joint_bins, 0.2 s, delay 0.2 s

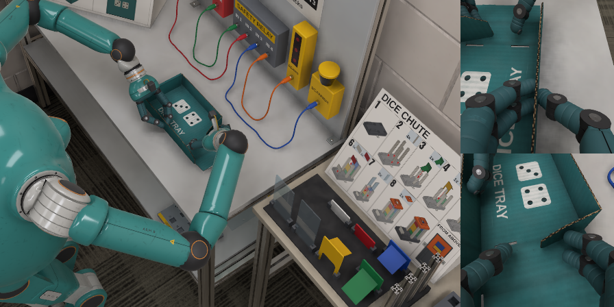R joints 56 44 -30 92 85 -70 47, 538 -78 30, 11 69 -72, 99 -15 0, 55, tips 0 -36 146, 12 36 147, -12 35 147. L joints 71 61 -65 109 97 -40 52, 463 39 29, 8 -72 -69, -100 -5 -6, 0, tips 0 6 145, 12 -7 146, -12 -6 146. Torso joints 442. Base. Camera -88 -1018 1527, 35 46 -81, 82 -58 3

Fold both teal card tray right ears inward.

125 135 133 128 135 125 121 123 128 127 128 128 130 128 128 129 128 128 128 128 128 128 128 128 0 128 128 128 128 128 128 128 128 128 128 128 128 128
